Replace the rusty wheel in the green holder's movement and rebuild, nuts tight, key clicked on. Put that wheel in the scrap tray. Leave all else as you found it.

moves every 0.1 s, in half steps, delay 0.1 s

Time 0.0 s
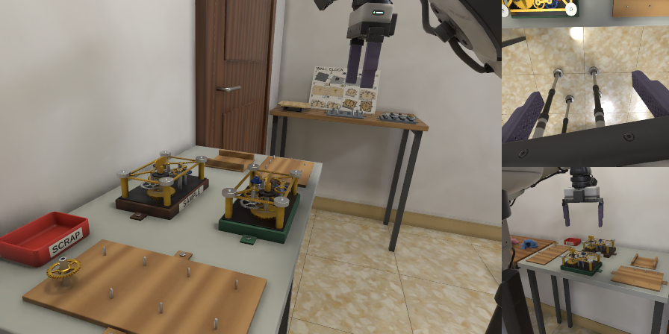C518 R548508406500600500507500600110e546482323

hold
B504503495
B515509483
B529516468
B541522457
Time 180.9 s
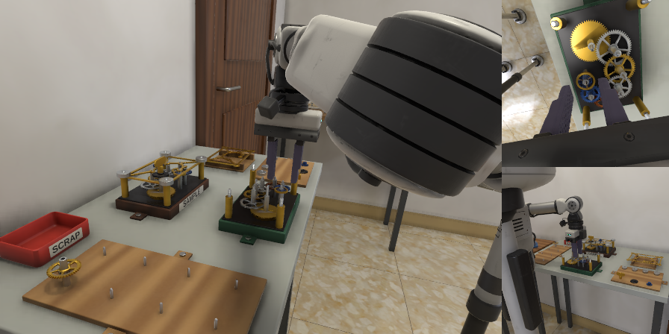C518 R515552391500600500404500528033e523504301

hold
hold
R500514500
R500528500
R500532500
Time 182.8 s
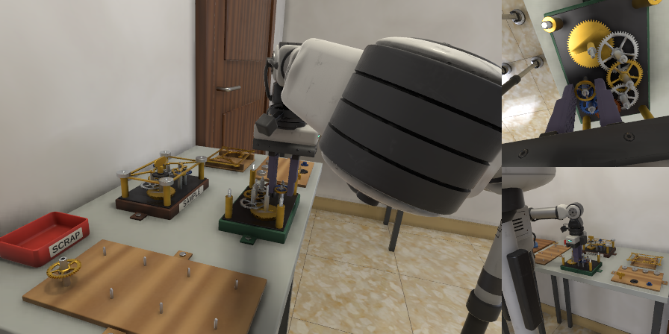C518 R515558391500600500404500528024e522507301

R500470500
R500460500
R500448500
R498442494
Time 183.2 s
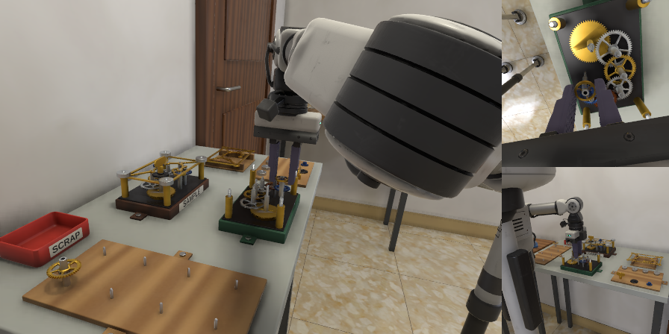C518 R515551390500600500404500528024e522505301

R489450469
R478464440
R470484414e570496436
R468502399e585496430
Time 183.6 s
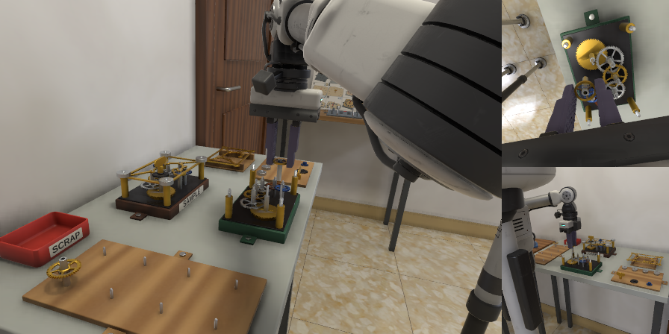C518 R512542382500600500404500529024e527502297

R467514394500498500500e592494435
R465522395e583510444
R465526395e573518455
R466530400e572506463
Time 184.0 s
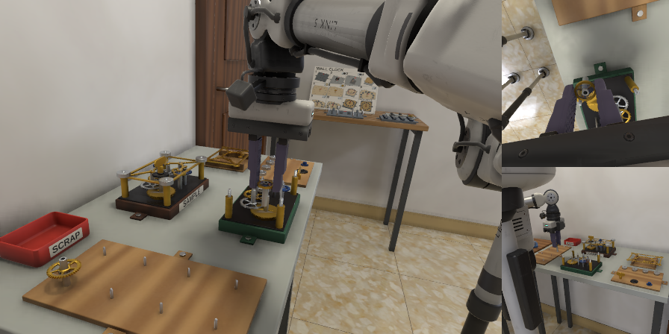C518 R504545359500600501404500528024e546502283

R469532405e563506472
R473534414e549518476
R479534437
R487528463
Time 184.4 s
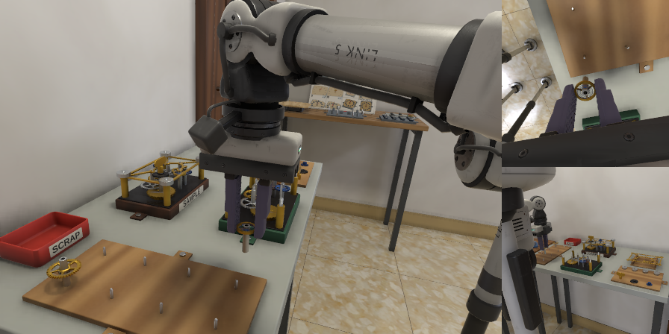C518 R498552340500600501404500528024e559506276

R494516485
hold
hold
hold
hold
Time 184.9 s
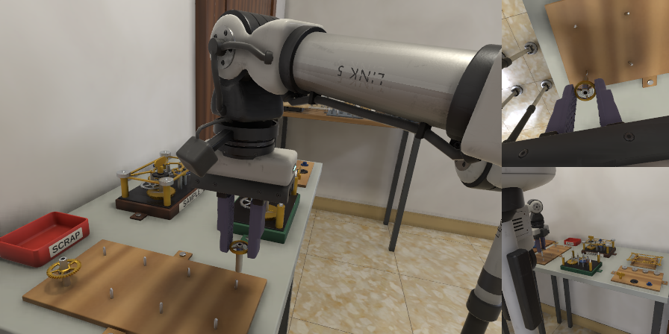C518 R497555337500600500404500528024e562508275

hold
R500502500
R498506501
R496508501
R496510501
